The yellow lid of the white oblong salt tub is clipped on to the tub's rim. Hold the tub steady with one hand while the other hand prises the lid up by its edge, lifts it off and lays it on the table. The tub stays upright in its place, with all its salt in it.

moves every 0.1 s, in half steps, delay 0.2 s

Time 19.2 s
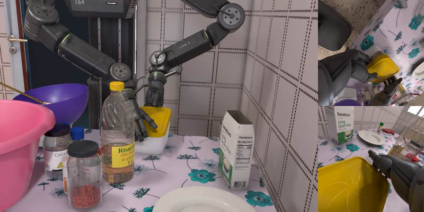C517 R494587461536593505514500401000t554580567i519568587m505570593r489566588l473558576e410509494 L501574490483517403497402483014t513473604i520447605m505448605r492466555l482468550e565501531

R496478491 L499506504i500504500m500505500
R496452491e478492489 Lt500497500i500505500m500505500
R497424495e464494488 L500500502t500496500m500506500
R499398504e455502493 L498490502t500495500i500505500m500505500
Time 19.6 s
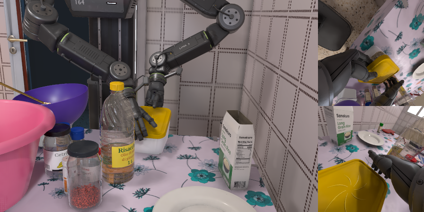C517 R494585459536593505514500401000t554580567i519568588m505570593r489566588l473558576e410508493 L501575490483517403497402483008t513472605i520450605m505452605r492467556l482468550e564502531

R500384510e453508499 L498480502i500505500
R501372516e461512502 L498464502t500498499i500502500m500502499
R501364523e470498496 L500456502t500491496i499503498m499505497r500500498l500499499
R503358525e482468478 L497464504t501484493i498505497m499508495l501500498
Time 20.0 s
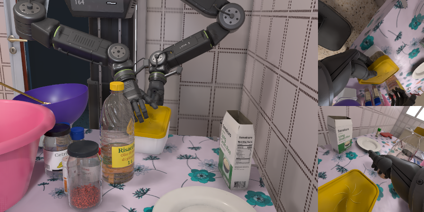C517 R494570460536593505514500401000t554580567i519568588m505570593r489566588l473558576e403508492 L501574490483517403497402483002t513470605i521455606m506456606r492467556l482468551e565501531

R503364527e492450470 L499478504t502481493i498506497m499509495r500500497
R501400523 Lt502483493l501500498
L498496502i498507497r500500498l501500498
R498476508 Lr500500498
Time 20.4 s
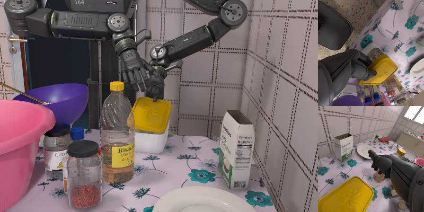C517 R494548463536593504514499401000t554580567i519568588m505570593r489566588l473558576e399505489 L501569490483517403497402483000t513467604i520455605m506457605r492467554l483467549e566498531

Lr500500498l500500498
hold
Lr500500498l500500498
L517500489
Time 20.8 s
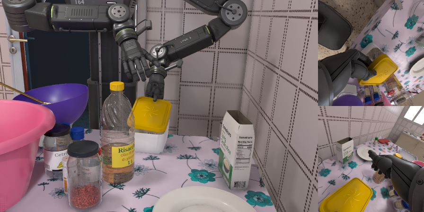C517 R495544464536593505514500401000t554580567i519568588m505570593r489566588l473558576e399501488 L501569490483517403497402483000t513467604i519455605m506457605r492467551l483467546e566498531

L548502465502498498500r500500498l500499498
L579502443502496498500
L598502430504496499500
L603502427504494499500r500499499l500499499
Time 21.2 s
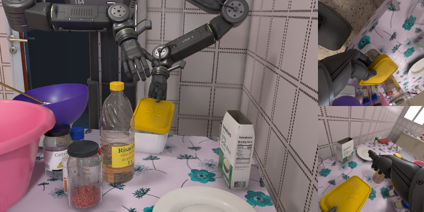C517 R494543465536593505514500401000t554580567i519568588m505570593r489566588l473558576e399501488 L505569487484518403497402482000t513467604i519455605m506457605r492467549l482467544e567496531

L601504427506494499500
L591510435506494499500
L577520444509496498500
L555532458511496498500t501484493i499506497r499499499l500499499
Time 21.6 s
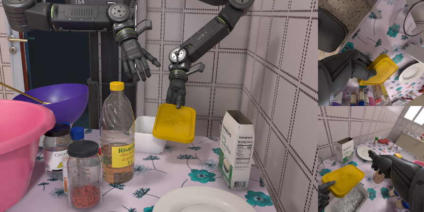C517 R495543464536593505514500401000t554580567i519568588m505570593r489566588l473558576e399501488 L521570476486521403497402480000t513467604i519455605m506457605r492466548l482466543e571486532

L536546475513498497500
L517554485517498497500
L507558493517500497500
L502552498519500498500t500492497i499503499m499505498
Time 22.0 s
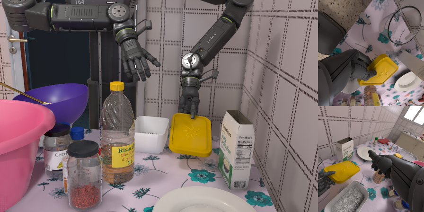C517 R495543464536593505514500401000t554580567i519568588m505570593r489566588l473558576e399501488 L531576469488526404496404474000t513467604i520455604m506457605r491465547l482465543e571484531

L498538500521500496500t500500501i500501500m500501500
L496526499523500497500t500501500i500499500m500499500
L496516497525500497500t500501500i500498500m500498500
L498514498527500497500t500499499i500499500m500500499
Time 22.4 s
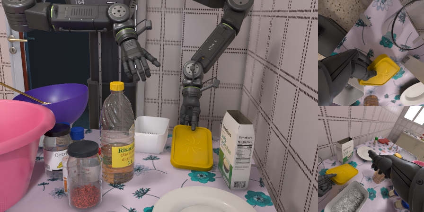C517 R495543464536593505514500401000t554580567i519568588m505570593r489566588l473558576e399501488 L531584468489536408495407464001t513469605i520455605m506457606r491465547l482465543e569489528

L497512495527500497500t500500499i500499500m500500499
L497512495525500497500t500504500i500495500m500495500r500500501l500500501
L496512497526500495500t500512500i501488500m500486500r500502502l500502502
L498510498526500495500t500507500i500492500m500491500r501502503l500501502
